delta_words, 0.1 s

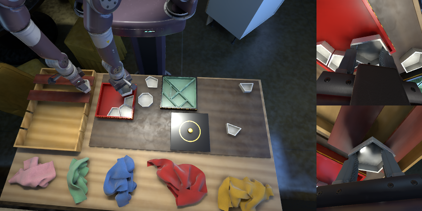R -421 756 390, 0 100 0, -66 0 75, 48. L -199 764 372, 0 100 0, 75 0 66, 48. Base. Camera 1645, -3 94 34, 100 3 0

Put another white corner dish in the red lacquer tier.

R right 0 open 6 L right 1 down 10 away 1 tipaway 0 open 6 B500500500
